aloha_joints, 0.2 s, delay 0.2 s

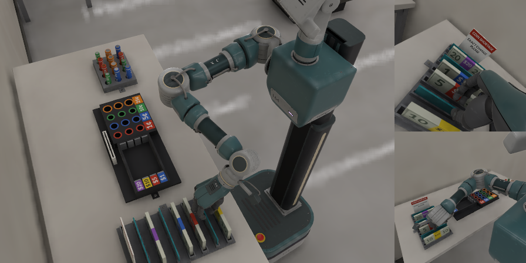R joints 85 4 -98 106 -135 97 -70, 470 146 80, 6 -1 -100, 99 -13 6, 14, tips 15 32 125, 24 61 126, 6 61 125, -10 40 67, -21 39 60. Torso joints 688. Base. Camera 784 588 1179, -32 -52 -79, -86 51 1
[1.491, 0.068, -1.711, 1.845, -2.355, 1.699, -1.230, 0.14, 0.015, 0.032, 0.125, 0.024, 0.061, 0.126, 0.006, 0.061, 0.125, -0.010, 0.040, 0.067, -0.021, 0.039, 0.060, 0.688, 0.000, 0.000, 0.000]

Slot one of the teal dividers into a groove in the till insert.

[1.459, 0.050, -1.769, 1.831, -2.418, 1.698, -1.180, 0.00, 0.015, 0.042, 0.125, 0.024, 0.051, 0.126, 0.006, 0.052, 0.125, -0.010, 0.040, 0.067, -0.021, 0.039, 0.060, 0.688, 0.000, 0.000, 0.000]
